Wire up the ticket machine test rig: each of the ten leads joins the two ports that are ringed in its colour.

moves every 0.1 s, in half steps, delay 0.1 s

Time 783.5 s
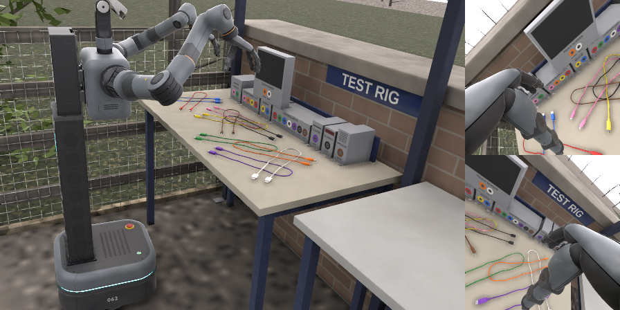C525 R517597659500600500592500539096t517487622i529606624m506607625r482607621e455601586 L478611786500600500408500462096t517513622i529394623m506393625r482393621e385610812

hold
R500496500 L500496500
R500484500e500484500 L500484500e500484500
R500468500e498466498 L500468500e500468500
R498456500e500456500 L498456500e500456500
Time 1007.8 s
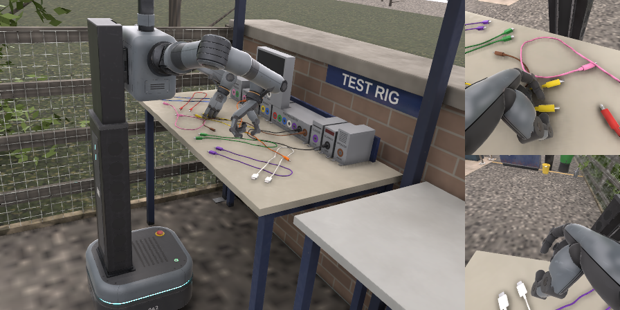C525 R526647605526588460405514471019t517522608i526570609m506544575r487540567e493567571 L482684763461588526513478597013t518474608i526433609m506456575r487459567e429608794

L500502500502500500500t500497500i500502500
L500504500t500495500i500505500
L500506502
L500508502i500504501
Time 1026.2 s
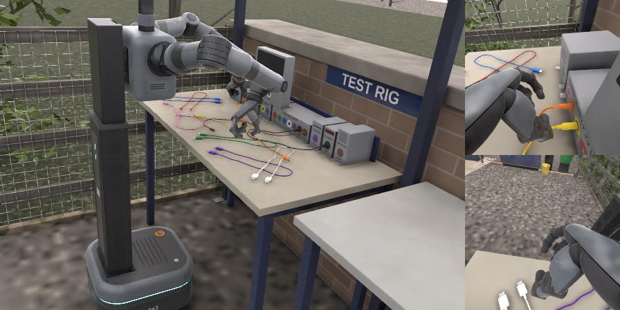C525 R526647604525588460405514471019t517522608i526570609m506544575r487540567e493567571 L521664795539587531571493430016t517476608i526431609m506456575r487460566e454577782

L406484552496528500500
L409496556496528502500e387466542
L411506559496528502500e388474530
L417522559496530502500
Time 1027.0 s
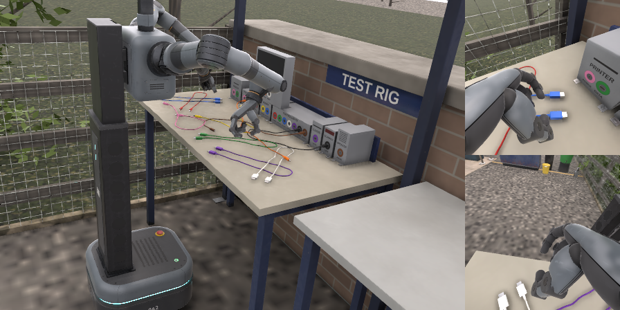C525 R525647605526588460405514471019t517522608i526570609m506544575r487540567e493567571 L486671818547588506535488407017t517477608i526431609m506456575r487460566e409568798

L503542510
L506526503
L502510500
hold
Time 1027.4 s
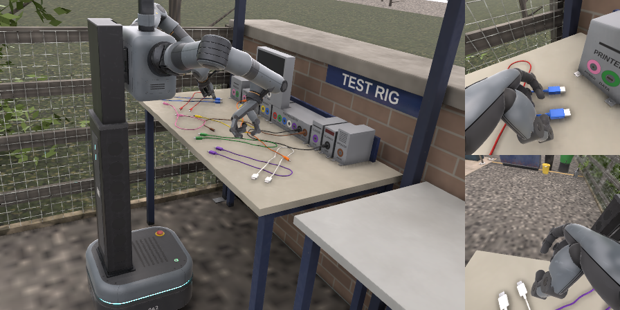C525 R526647605525588460405514471019t517522608i526570609m506544575r487540567e493567571 L487678820547588505533488406017t517477608i526431609m506456575r487460566e412571799

hold
hold
L504500500t500499500
L508502501
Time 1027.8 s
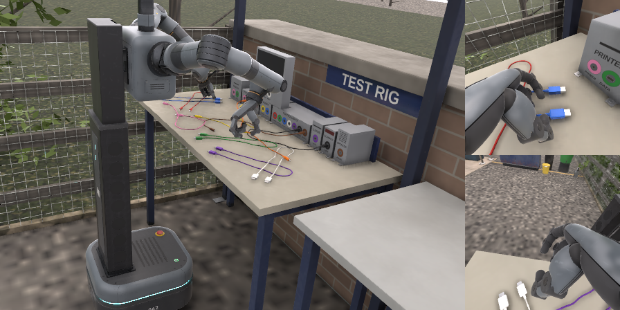C525 R526647605526588460405514471019t517522608i526570609m506544575r487540567e493567571 L487678820547588505533488406017t517476608i526431609m506456575r487460566e412571799

L510504499502502500500
L508504499
L508506499500502500500
L508506499500502500500
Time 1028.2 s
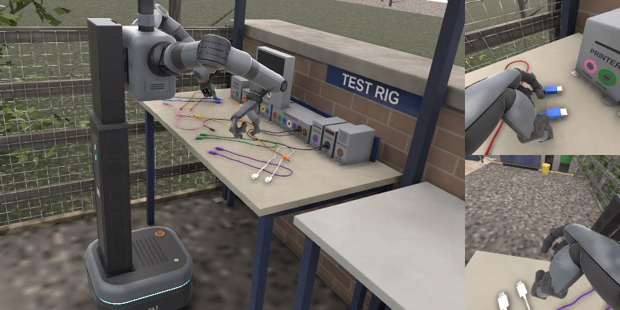C525 R526647605526588460405514471019t517522608i526570609m506544575r487540567e493567571 L489679820547588505532489406016t517476608i526431609m506456575r487460566e414572799

L508508499500504500500
L508508499
L506508499
L504508500502500500500
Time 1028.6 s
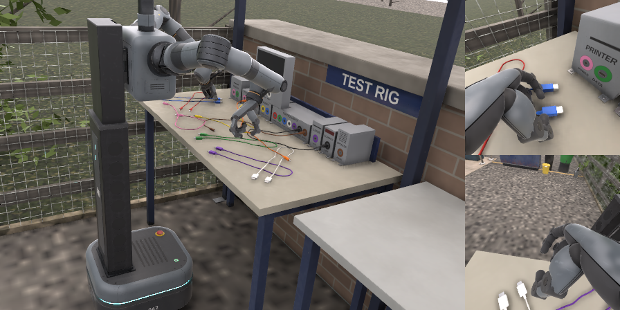C525 R526647605526588460405514471019t517522608i526570609m506544575r487540567e493567571 L491681819547588504530488405016t517476608i526431609m506456575r487460566e416573799

L504510500
L504510500
L502510500e514500498
L500508500e508500499
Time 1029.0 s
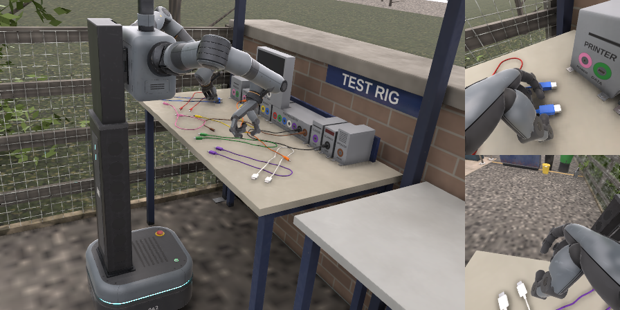C525 R526647605526588460405514471019t517522608i526570609m506544575r487540567e493567571 L492683820547588505530489405016t517476608i526431609m506456575r487460566e419574798

L500506500e502502500
L498508500
L500508500
L500508500
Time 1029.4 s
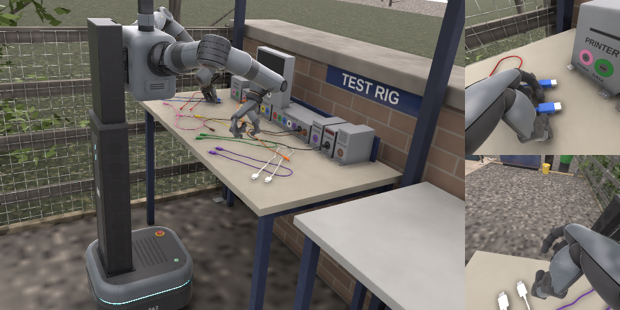C525 R526647605526588460405514471019t517522608i526570609m506544575r487540567e493567571 L492685820547588505530489405016t517476608i526431609m506456575r487460566e420575798

L500508500
L500500500
hold
hold
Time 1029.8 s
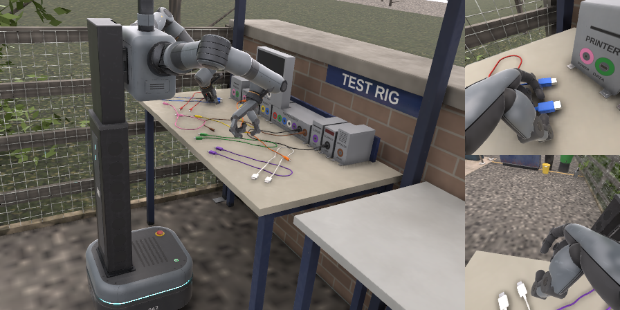C525 R526647604526588460405514471019t517522608i526570609m506544575r487540567e493567571 L492685820547588505530490405016t517476608i526431609m506456575r487460566e420575798

Lr500499501
hold
hold
hold
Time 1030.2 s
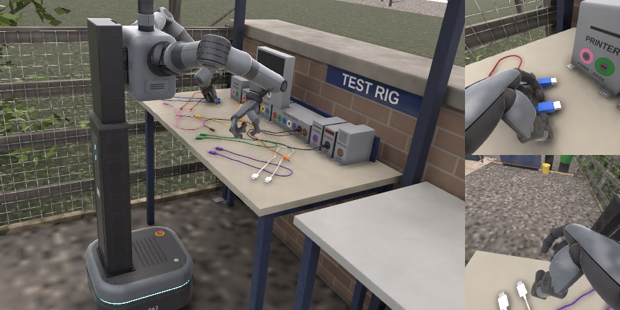C525 R526647605526588460405514471019t517522608i526570609m506544575r487540567e493567571 L492685820547588505530489405015t517475608i526431609m506456575r487459567e420575798

hold
L500502498498500502500
hold
L500502500500502502500
L500504500500502504500i500501500r500500499
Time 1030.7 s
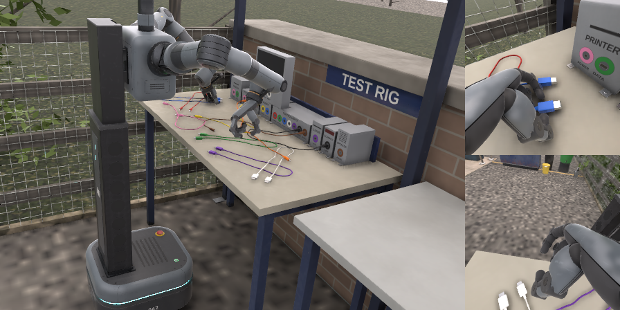C525 R526647605526588460405514471019t517522608i526570609m506544575r487540567e493567571 L492685819546589505530489405015t517475608i526431609m506456575r487459567e420575798

hold
Lr500501499
Lt500501500i500500501
L498506500
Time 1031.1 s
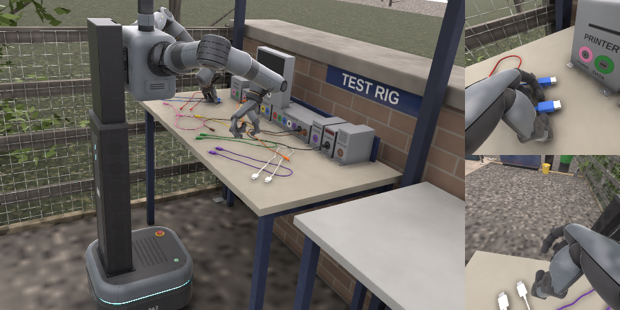C525 R526647605526588460405514471019t517522608i526570609m506544575r487540567e493567571 L492685819545589504530490405015t517476607i526432608m506456575r487460566e420575798

Lr500500501
L500500500
hold
Li500500501
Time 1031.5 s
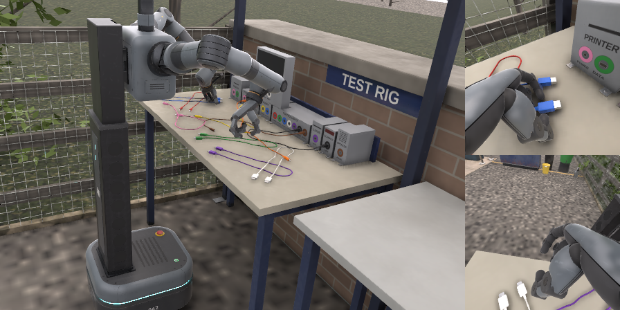C525 R526647605526588460405514471019t517522608i526570609m506544575r487540567e493567571 L492685819544589504530490405016t517476608i526432609m506456575r487460567e420575798

hold
hold
hold
L500504500t500497500i500504500
Lt500495500i499505500
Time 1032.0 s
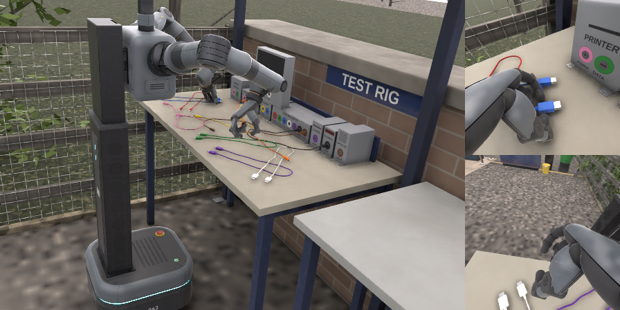C525 R526647605526588460405514471019t517522608i526570609m506544575r487540567e493567571 L492685819545589504530490405016t517476608i526432609m506456575r487460567e420575798

L500506498i500505500
L500506498t500497500i500505500
L500508498t500498500i500505500
L500508500t500498500i500505500
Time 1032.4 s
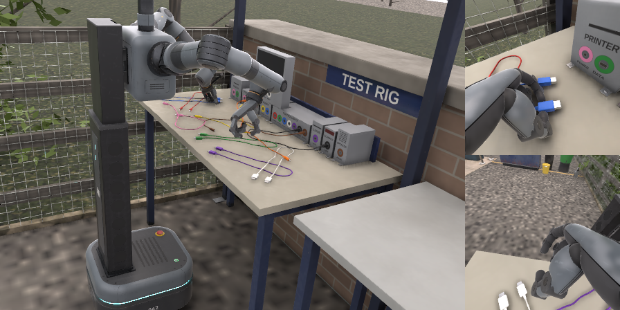C525 R526647604526588460405514471019t517522608i526570609m506544575r487540567e493567571 L492685819545589504530490405007t518471607i525439609m506456575r487460567e420575798

Lt500498500i500504500
Lt500501500i500500501
Lt500493498i499507497m500500498r500500498
Lt502485494i499514492m500500497r500500497
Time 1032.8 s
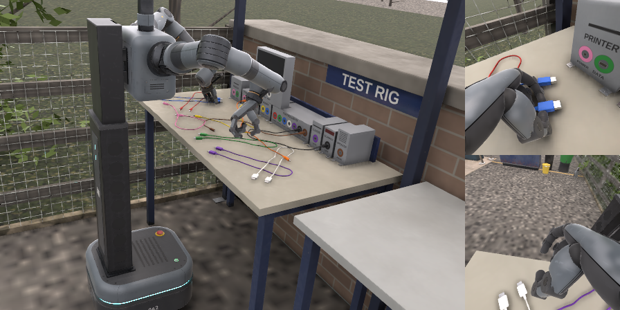C525 R526647604526588460405514471019t517522608i526570609m506544575r487540567e493567571 L492685819545589504530490405005t518470607i525442608m506456575r487460567e420575798

L500498500t503479491i499518488m500500497r500500497
L500490500i499518488m500500497r500500497
L500480502t502481491i498518488m500500497r500500497
L500474500t502486494i499514492m500500497r500500497
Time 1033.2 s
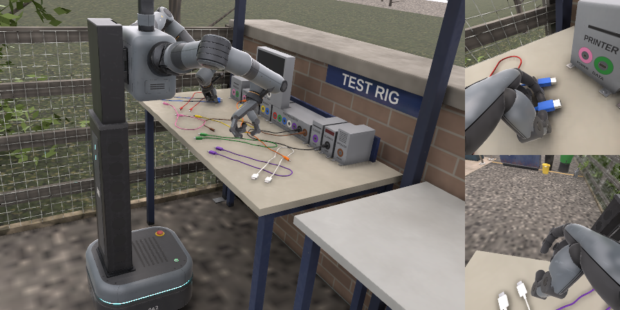C525 R526647605525588460405514471019t517522608i526570609m506544575r487540567e493567571 L492683819544589504530489405003t517469607i525442609m506456570r487460563e419574798

L500474500t501490496i499510494m500500497r500500497
L500476500t502491496m500500497r500500497
L500484500m500500497
L500490500m500500497r500499498
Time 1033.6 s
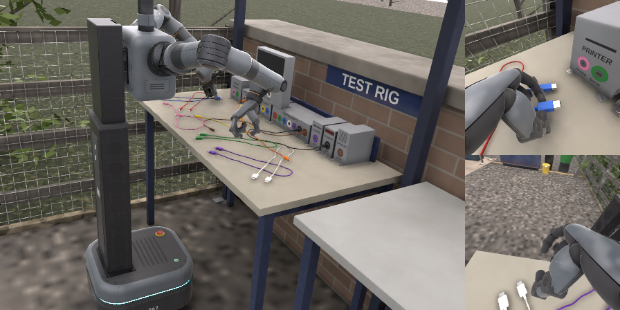C525 R526647605526588460405514471019t517522608i526570609m506544575r487540567e493567571 L492678819544589504530489405003t516469607i525442609m506456567r487460559e416571798

L500494500
Lm500499498r500499498
hold
hold
Lr500498499
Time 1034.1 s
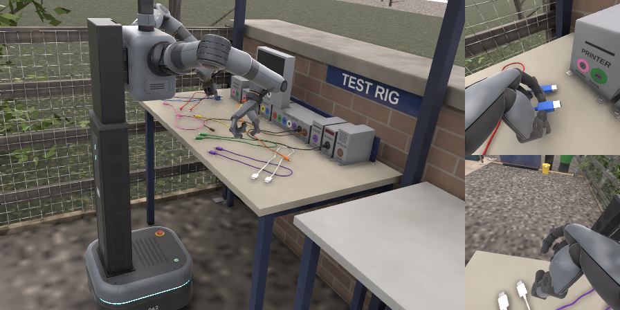C525 R526647605526588460405514471019t517522608i526570609m506544575r487540567e493567571 L492678819545589504530489405004t516469607i525442609m506455564r487458556e416571798

hold
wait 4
L496486498
L495470491
L499454476500496500500
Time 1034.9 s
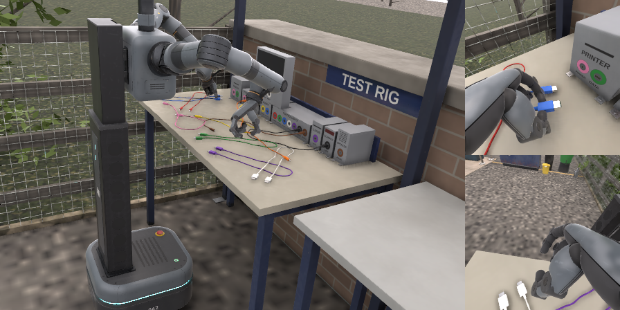C525 R526647605525588460405514471019t517522608i526570609m506544575r487540567e493567571 L491675818545589504530489405004t516469607i525442609m506455564r486457556e414570798

L509446459500492502500
L524452442500490502500t502489495i499511493
L538464430500488502500t503487494i499513492e549484489
L546474425500488502500m500500499
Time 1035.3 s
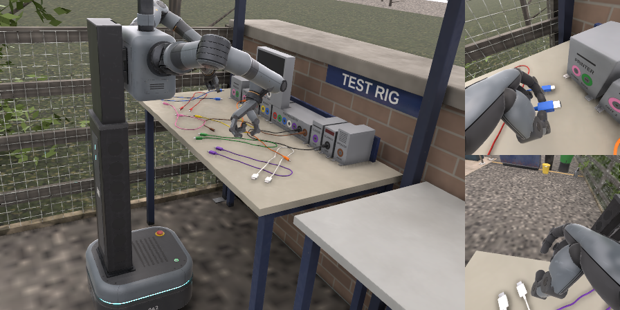C525 R526647605526588460405514471019t517522608i526570609m506544575r487540567e494567571 L496664807543590507537489408004t516469607i525442609m506455564r486457556e418566797

L550482425502488502500t502490496i499511494
L552486425502488502500i499510494
L552490425500488500500
L552494425500488500500
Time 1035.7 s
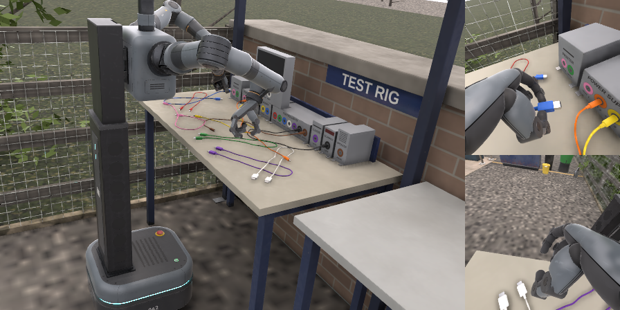C525 R526647605526588460405514471019t517522608i526570609m506544575r487540567e493567571 L507661790542590512545491411004t516469607i525442609m506455563r486457556e434566792

L554496425500490502500t503488495i499512493
L556498428500490502500t503489495e577514456
L558500428500490500500t502490496i499510494e576516450
L558502428500490500500t503488495i499512493
